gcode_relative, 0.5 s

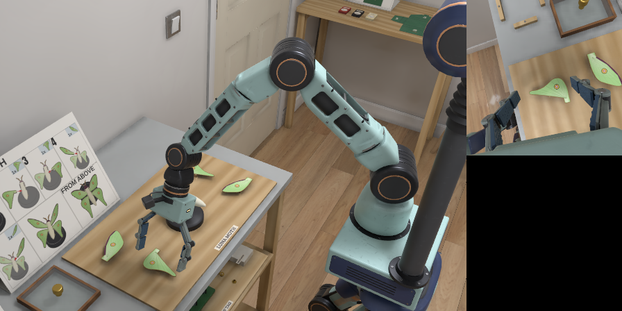R 487 298 867, 1 38 -93, 100 -3 -1, 120. Base. Camera -106 1053 1920, 37 -70 -60, -86 -50 5

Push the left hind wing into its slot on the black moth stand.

G91 G1 X2.3 Y-4.3 Z-33.6
